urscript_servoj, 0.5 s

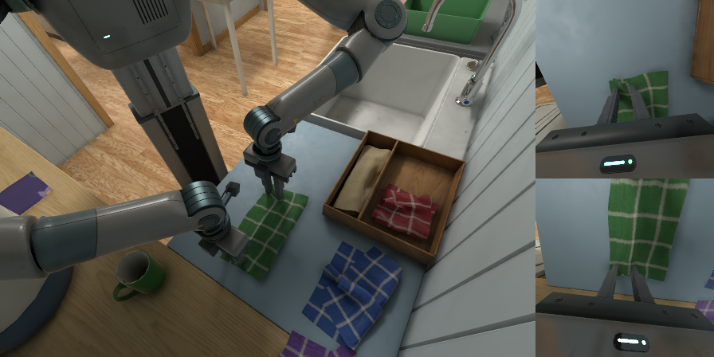R joints 67 24 -104 100 -116 71 -30, 515 -76 14, 0 1 -100, 92 39 0, 30. L joints 60 32 -102 117 54 -78 24, 419 116 14, 0 0 -100, 92 39 0, 25. Torso joints 880. Base. Camera 802 -78 669, -54 25 -81, 55 83 -11
servoj([1.1758, 0.4256, -1.8149, 1.7435, -2.0191, 1.2447, -0.5300]) # right
rq_move(196) # right
servoj([1.0507, 0.5659, -1.7816, 2.0440, 0.9373, -1.3654, 0.4225]) # left
rq_move(204) # left
set_torso([0.880])
set_base([0.000, 0.000, 0.0000])

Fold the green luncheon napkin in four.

servoj([1.1875, 0.4304, -1.8188, 1.7616, -2.0119, 1.2496, -0.5197]) # right
rq_move(195) # right
servoj([1.0575, 0.5674, -1.7772, 2.0627, 0.9442, -1.3786, 0.4325]) # left
set_base([0.000, 0.000, 0.0001])
